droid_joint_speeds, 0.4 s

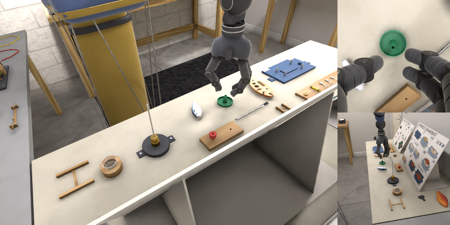R joints 96 -3 -116 98 -64 2 150, 619 210 80, 1 0 -100, 77 64 0, 30, tips 0 -27 176, 15 25 178, -15 25 178. Torso joints 836. Base. Camera 1037 -197 484, -68 30 -66, 48 87 -10

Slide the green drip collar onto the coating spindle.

[-0.12, -0.03, -0.05, -0.07, 0.03, -0.09, -0.03, 0.89, 0.000, 0.011, -0.001, 0.000, -0.009, -0.001, 0.000, -0.010, -0.001, 0.001, 0.000, 0.000, 0.000]
